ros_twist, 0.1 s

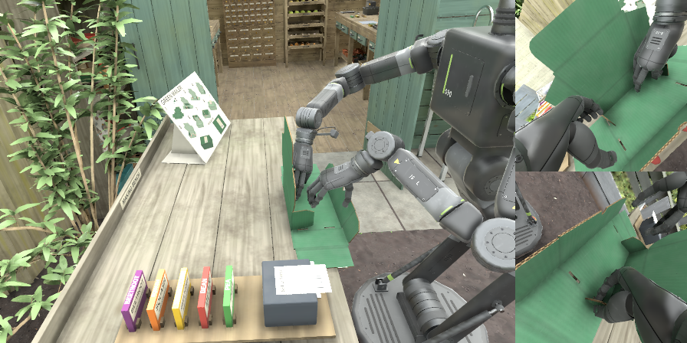R 489 -102 883, 34 -18 -92, -5 98 -21, 37, tips 12 36 125, 21 46 116, 0 130 118, -13 115 119, -28 95 107. L 419 120 956, 9 -5 -99, -98 18 -9, 71, tips 15 -4 124, 21 -89 125, 4 -90 125, -12 -90 122, -27 -91 109. Base. Camera 589 888 1519, 3 -86 -51, -100 0 -5

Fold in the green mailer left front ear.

right_twist: {linear: {x: -0.002, y: 0.004, z: 0.002}, angular: {x: 0.00, y: 0.00, z: 0.00}}
right_gripper: {position: 0.021}
right_thumb: {thumb_x: 0.000, thumb_y: 0.000, thumb_z: 0.000}
right_index: {index_x: 0.000, index_y: 0.000, index_z: 0.000}
right_middle: {middle_x: 0.000, middle_y: 0.000, middle_z: 0.000}
right_ring: {ring_x: 0.000, ring_y: 0.000, ring_z: 0.000}
right_little: {little_x: 0.000, little_y: 0.000, little_z: 0.000}
left_twist: {linear: {x: -0.187, y: 0.141, z: 0.012}, angular: {x: -0.31, y: 0.10, z: -0.33}}
left_gripper: {position: 0.071}
left_thumb: {thumb_x: 0.000, thumb_y: 0.000, thumb_z: 0.000}
left_index: {index_x: 0.000, index_y: 0.000, index_z: 0.000}
left_middle: {middle_x: 0.000, middle_y: 0.000, middle_z: 0.000}
left_ring: {ring_x: 0.000, ring_y: 0.000, ring_z: 0.000}
left_little: {little_x: 0.000, little_y: 0.000, little_z: 0.000}
cmd_vel: {linear: {x: 0.000, y: 0.000}, angular: {z: 0.00}}
